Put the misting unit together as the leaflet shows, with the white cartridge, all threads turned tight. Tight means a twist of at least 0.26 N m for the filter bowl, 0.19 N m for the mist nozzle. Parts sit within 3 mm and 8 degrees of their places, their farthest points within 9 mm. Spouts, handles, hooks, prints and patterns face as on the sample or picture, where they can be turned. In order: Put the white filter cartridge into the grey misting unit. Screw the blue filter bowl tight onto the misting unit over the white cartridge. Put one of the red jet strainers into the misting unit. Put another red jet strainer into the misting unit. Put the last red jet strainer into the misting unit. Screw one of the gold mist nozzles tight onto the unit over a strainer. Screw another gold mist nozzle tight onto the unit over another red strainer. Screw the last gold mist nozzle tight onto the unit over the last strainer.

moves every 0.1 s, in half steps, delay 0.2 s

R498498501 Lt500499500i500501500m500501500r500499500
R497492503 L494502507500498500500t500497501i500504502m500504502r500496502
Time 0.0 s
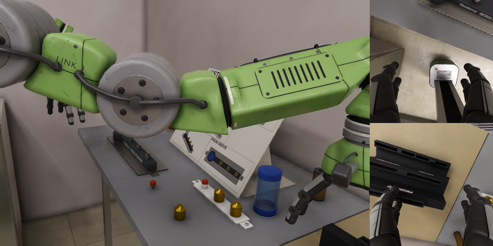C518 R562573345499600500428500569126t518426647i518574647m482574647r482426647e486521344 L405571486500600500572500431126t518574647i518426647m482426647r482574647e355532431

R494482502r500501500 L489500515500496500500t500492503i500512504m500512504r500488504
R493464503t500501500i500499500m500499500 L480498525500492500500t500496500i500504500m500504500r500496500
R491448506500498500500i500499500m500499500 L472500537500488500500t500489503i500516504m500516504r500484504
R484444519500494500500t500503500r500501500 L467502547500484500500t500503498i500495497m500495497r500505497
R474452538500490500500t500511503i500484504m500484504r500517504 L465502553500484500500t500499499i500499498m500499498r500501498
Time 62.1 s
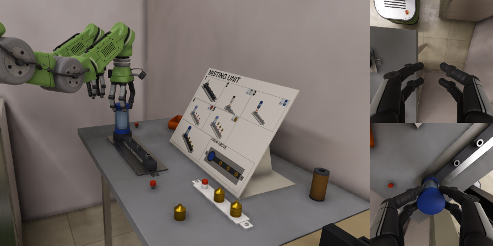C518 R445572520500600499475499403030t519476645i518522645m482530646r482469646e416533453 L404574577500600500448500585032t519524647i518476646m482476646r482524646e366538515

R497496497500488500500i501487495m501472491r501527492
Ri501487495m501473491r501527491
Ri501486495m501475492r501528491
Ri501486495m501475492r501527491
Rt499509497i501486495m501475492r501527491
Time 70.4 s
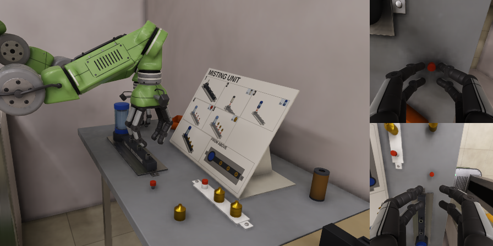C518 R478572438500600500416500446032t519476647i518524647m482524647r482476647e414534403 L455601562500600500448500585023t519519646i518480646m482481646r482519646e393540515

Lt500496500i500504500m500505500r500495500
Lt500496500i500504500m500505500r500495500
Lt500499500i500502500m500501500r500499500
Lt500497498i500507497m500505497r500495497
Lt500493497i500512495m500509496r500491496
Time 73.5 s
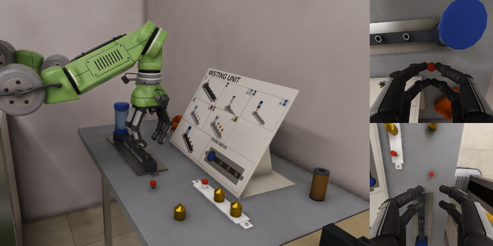C518 R478572438500600500416500446032t519476647i518524647m482524647r482476647e414534403 L466576518500600501462500592012t519513646i518486646m482494644r482506644e396537495

L482532438499508503500
L489542461498508501500
L493538481
L495526493500504500500
L497510499500502500500
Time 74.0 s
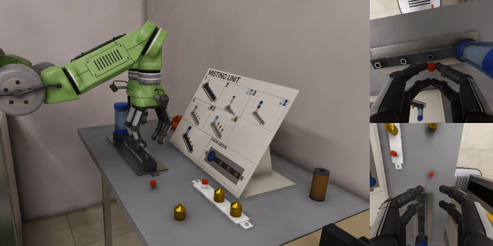C518 R478572438500600500416500446032t519476647i518524647m482524647r482476647e414534403 L461581499500600500469500595012t519513646i518486646m482494644r482506644e389543486

R497498499
hold
hold
hold
hold
hold
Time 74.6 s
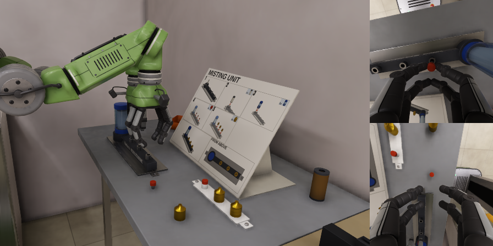C518 R478572438500600500416500446032t519476647i518524647m482524647r482476647e414534403 L461584498500600500471500596012t519513646i518486646m482494644r482506644e389546485

L497500503
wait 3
L497500499
L496504501
L496508501
L496510501
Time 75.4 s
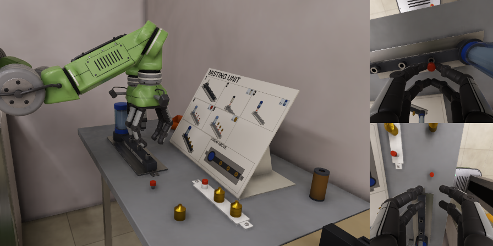C518 R478572438500600500416500446032t519476647i518524647m482524647r482476647e414534403 L461585499500600500471500596012t519513646i518486646m482494644r482506644e389546485

L497510499
L497510499
L498512501
L498510501
L497510499
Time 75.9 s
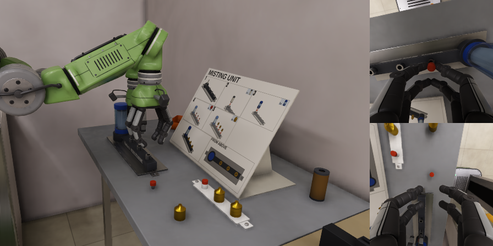C518 R478572438500600500416500446032t519476647i518524647m482524647r482476647e414534403 L461588499500600500471500596012t519513646i518486646m482494644r482506644e388548485

L497510499
L498510501
L498510501
L497512499
L498510501
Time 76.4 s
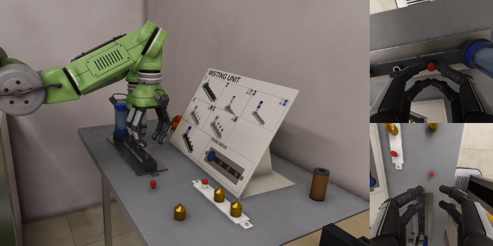C518 R478572438500600500416500446032t519476647i518524647m482524647r482476647e414534403 L461591499500600500471500596012t519513646i518486646m482494644r482506644e388549485

L496506501
hold
hold
L498500501
hold
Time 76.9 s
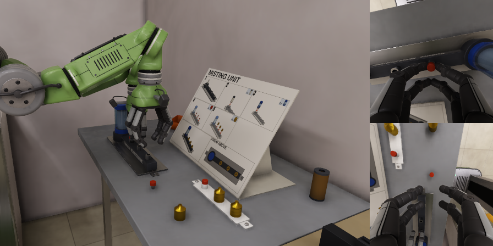C518 R478572438500600500416500446032t519476647i518524647m482524647r482476647e414534403 L461593499500600500471500596011t519513646i518486646m482494644r482506644e387550485

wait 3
Lt500496498i500506498m500503499r500497499
L496502501t500499500i500501500m500501500r500499500
Lt500501500i500499500m500499500r500501500
Lt500502500i500499500m500498500r500502500
Lt500503500i500498500m500498500r500502500
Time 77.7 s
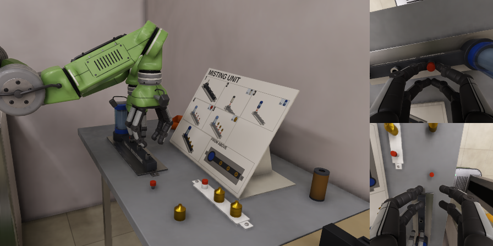C518 R478572438500600500416500446032t519476647i518524647m482524647r482476647e414534403 L461593499500600500471500596013t519513646i518484647m482493644r482506645e388550485

Lt500503500i500498500m500497500r500503500
Lt500505500i500495500m500491501r500509501
Lm500490501r500510501
Li500497500m500491502r500509502
Li500501500r500506501
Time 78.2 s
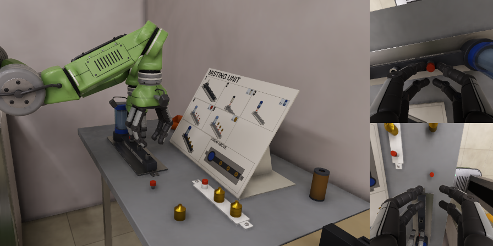C518 R478572438500600500416500446032t519476647i518524647m482524647r482476647e414534403 L461593499500600500471500596022t519518646i518480647m482487645r482512645e387550485

Li500501500m500497501
hold
hold
R499512498500506500500 L497488499
R500528496500514500500 L498472501500498500500
R504548494502522499500 L496448501500492500500
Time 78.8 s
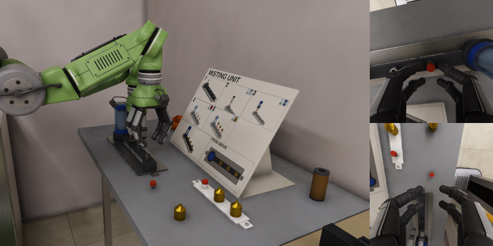C518 R478572438500600500416500446032t519476647i518524647m482524647r482476647e414534403 L461593499500600500471500596025t519520646i518479647m482480646r482520646e387550485

R505566491501530497500 L491426506500488500500
R505570491499536498500 L484410515500484500500
R504562494500534500500 L475404525500482500500
R501544497500526500500 L462412541500482500500
R497526499499518498500 L448426553500482500500
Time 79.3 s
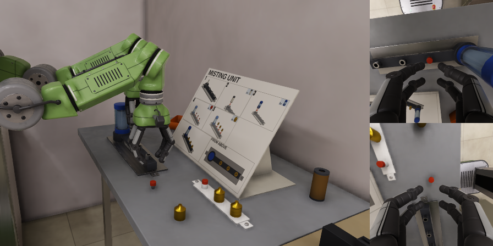C518 R480586436500600500406500466032t519476647i518524647m482524647r482476647e413542402 L459578501500600500463500593025t519520646i518479647m482480647r482520646e388542486

R497510499 L436448566501480502500
L428468574499480503500
L426488579499482503500e454480520
R498498501e501500502 L426502579501482502500e455492518
Re503506501 L425512581501480502500
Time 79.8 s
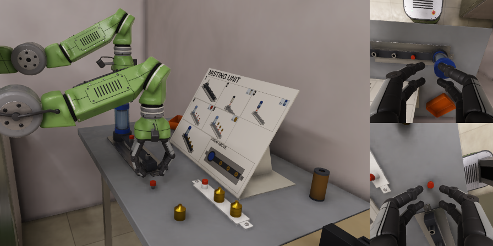C518 R480593436500600500402500479032t519476647i518524647m482524647r482476647e413545402 L446561515501600500448500585025t519520646i518479647m482480647r482520646e378527490

L424518580501480502500
L427522576500482500500
L431526570502482499500
L444534559503482501500
L459536542501484502500
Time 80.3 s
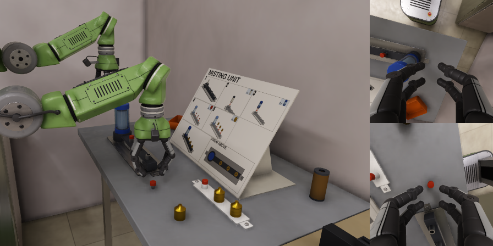C518 R480593436500600500402500479032t519476647i518524647m482524647r482476647e413545402 L426564536501600499434501575025t519520646i518479647m482480647r482520646e367528494

L475532525501486502500
L488522509
L496512501502496499500
hold
hold
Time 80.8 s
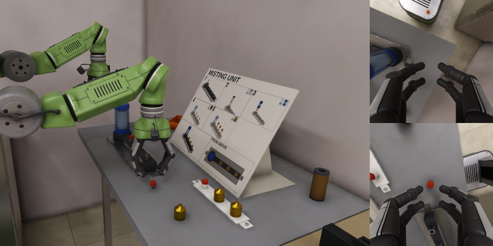C518 R480593436500600500402500479032t519476647i518524647m482524647r482476647e413545402 L417573547500600500425500566025t519520646i518479647m482480647r482520646e363535497

hold
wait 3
L499498496
hold
hold
hold
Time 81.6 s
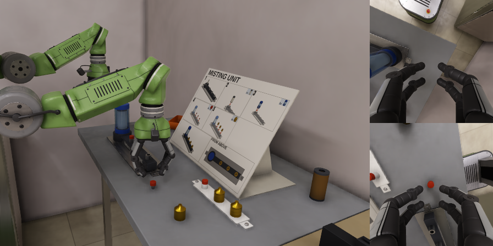C518 R480593436500600500402500479032t519476647i518524647m482524647r482476647e413545402 L417573546500600500424500565025t519520646i518479647m482480647r482520646e363536496

R499504498
R500512500i500499500
R500518500
R500522500
R497522499
R497520499t500503500i500497500m500497500r500503500
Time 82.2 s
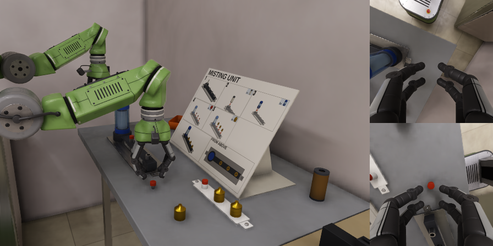C518 R481595436500600500402500479031t519476647i518524647m482524647r482476647e413546402 L417573546500600500424500565025t519520646i518479647m482480647r482520646e363536496

R497514499t500505500i500495500m500495500r500505500
R499508498t500505500i500495500m500495500r500506500
R499504498t500505500i500495500m500495500r500506500
Rt500505500i500495500m500495500r500506500
Rt500505500i500495500m500495500r500506500
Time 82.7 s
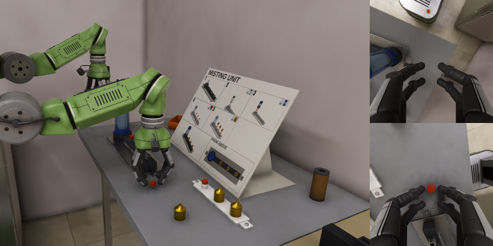C518 R481600436500600500402500479023t519481647i518519647m482520647r482480647e412548402 L417573546500600500424500565025t519520646i518479647m482480647r482520646e363536496

Rt500505500i500495500m500495500r500506500
Rt500501500i500499500m500495500r500505500
Rt500502499i500497499m500498499r500502499
Rt500505498i500492497m500495498r500506498
Rt500509496i500487494m500491495r500510495
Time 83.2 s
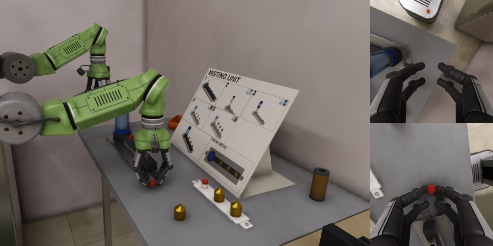C518 R481600436500600500402500479014t519486647i518515647m482513647r482488647e412549402 L417573546500600500424500565025t519520646i518479647m482480647r482520646e363536496

Rt500510496i500485494m500489495r500511495
hold
Rt500510496
R497496499
R496488501
R495474509502498499500
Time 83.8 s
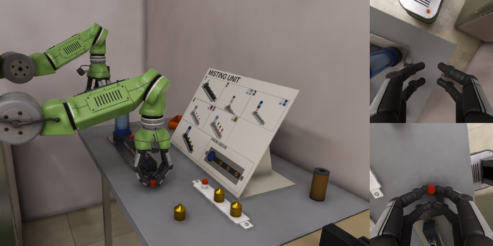C518 R481600436500600500402500479011t519487646i518514646m482507644r482495644e412549402 L417573546500600500424500565025t519520646i518479647m482480647r482520646e363536496

R489458528500494500500
R483446550500492500500
R473450573500490500500
R466458589501488502500
R464468598501486502500
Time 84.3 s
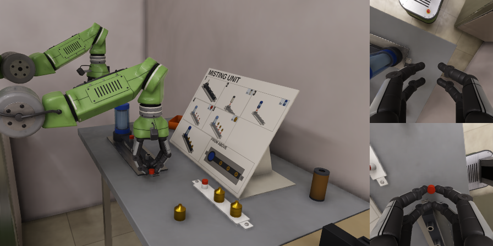C518 R479592442500600500403500476011t519487646i518514646m482507644r482495644e413545404 L417573546500600500424500565025t519520646i518479647m482480647r482520646e363536496

R464472600500486500500
R464478600500488500500
R465482596503488501500
R468490583503488501500
R473498569502490499500
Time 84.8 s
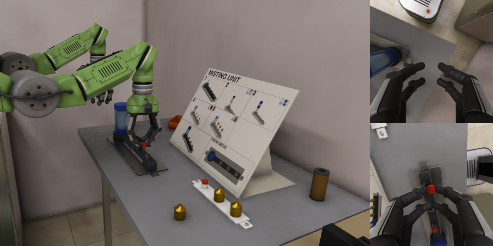C518 R470584468500600499407500465011t519487646i518514646m482507644r482495644e415538415 L417573546500600500424500565025t519520646i518479647m482480647r482520646e363536496

R483504545502492499500
R492508523
R496506506502498499500
R497502499
hold
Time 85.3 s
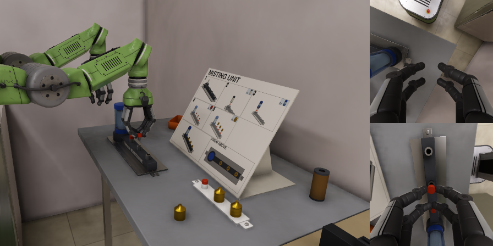C518 R464584484500600500410500457011t519487646i518514646m482507644r482495644e417535424 L417573547500600500424500565025t519520646i518479647m482480647r482520646e363536496

hold
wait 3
R500498496
hold
hold
hold
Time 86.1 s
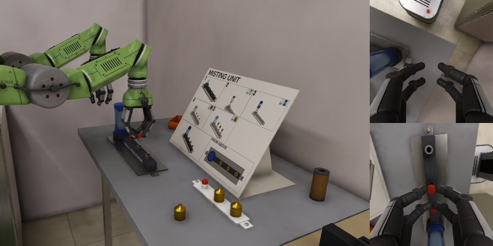C518 R464584484500600500410500457011t519487646i518514646m482507644r482495644e417536424 L417573546500600500424500565025t519520646i518479647m482480647r482520646e363536496

R497502499
R497506499
R497508499
R499510498
R499510496
